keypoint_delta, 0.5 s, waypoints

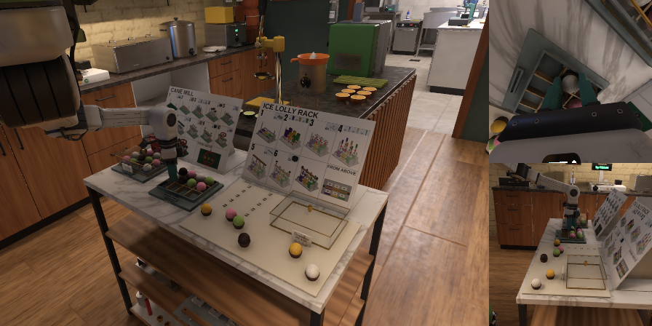R -288 590 1020, 0 100 0, -18 0 98, 32. Base. Camera 1450, -2 47 88, 100 4 0

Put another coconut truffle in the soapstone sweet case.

R500501500502499485497499515 B500500500
